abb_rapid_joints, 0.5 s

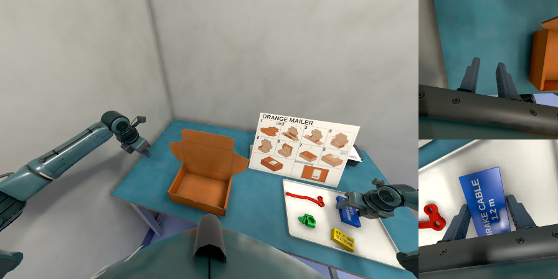R joints 49 82 -93 80 86 -36 27, 351 -583 21, 18 -8 -98, -43 -90 -1, 60. L joints 49 48 -49 94 60 -85 3, 530 281 173, 25 -7 -97, -51 -86 -7, 28. Torso joints 455. Base. Head 0 42. Camera 113 0 629, 74 0 -67, 0 -100 0
T_ROB_R: MoveAbsJ [49.3,82.5,-92.6,80.1,85.7,-36.1,27.3], vmax, fine, tool0;
T_ROB_R: g_MoveTo 59.6;
T_ROB_L: MoveAbsJ [48.8,48.2,-49.1,94.3,59.7,-84.6,3.2], vmax, fine, tool0;
T_ROB_L: g_MoveTo 27.7;
Set_torso [454.7];
Set_base [0.0,0.0,0.0];
Set_head [0.0,41.9];

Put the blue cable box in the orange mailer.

T_ROB_R: MoveAbsJ [49.3,82.5,-92.6,80.1,85.7,-36.2,27.4], vmax, fine, tool0;
T_ROB_R: g_MoveTo 51.8;
Set_head [0.2,41.9];
